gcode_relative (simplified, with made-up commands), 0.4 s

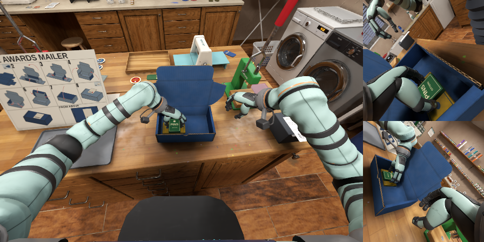R 426 -187 151, 12 7 -99, 83 54 14, 26, tips 13 20 104, 18 59 105, 4 59 105. L 457 26 27, 0 1 -100, -2 100 1, 45, tips 13 -11 105, 18 -68 105, 4 -68 105. Base. Head -1 49. Camera 110 -1 531, 59 -1 -81, -1 -100 0

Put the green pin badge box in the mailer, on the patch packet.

T2 G91 G1 X0.0 Y-0.3 Z-2.6 A0.0 B0.0 C0.0 S43.8
T2 M100 (thumb) -0.6 17.6 2.0
T2 M100 (index) 0.4 -11.1 1.7
T2 M100 (middle) 0.0 -6.6 1.3
